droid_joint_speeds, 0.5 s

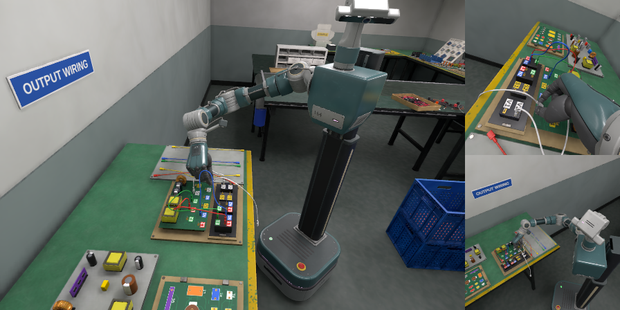R joints 48 48 -48 94 87 -62 -5, 551 -112 870, -20 29 -94, 75 66 4, 0, tips 15 36 124, 16 56 126, 6 45 63, -10 42 56, -22 42 51. Torso joints 654. Base. Camera 942 457 1425, -55 -64 -54, -78 62 5

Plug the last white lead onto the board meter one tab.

[-0.02, -0.04, 0.00, -0.13, 0.02, 0.02, -0.12, 1.00, -0.001, -0.002, 0.000, 0.000, 0.000, 0.000, 0.000, 0.000, 0.000, 0.000, 0.000, 0.000, 0.000, 0.000, 0.000, 0.000, 0.000, 0.000, 0.000]
